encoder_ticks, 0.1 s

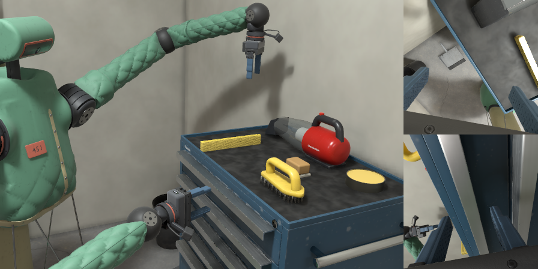R joints 53 48 -67 126 -158 13 -45, 682 22 63, 47 88 0, 0 0 -100, 53. L joints 151 66 -131 97 113 -103 25, 671 554 339, 0 0 -100, 0 -100 0, 110. Torso joints 521. Camera 1030 -964 606, -33 89 -32, 94 35 2
2653,2594,1291,3486,252,2197,1530,53,3765,2799,556,3150,3336,871,2333,110,521

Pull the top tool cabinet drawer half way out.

2651,2563,1303,3461,306,2206,1466,49,3765,2799,556,3150,3336,871,2333,110,521
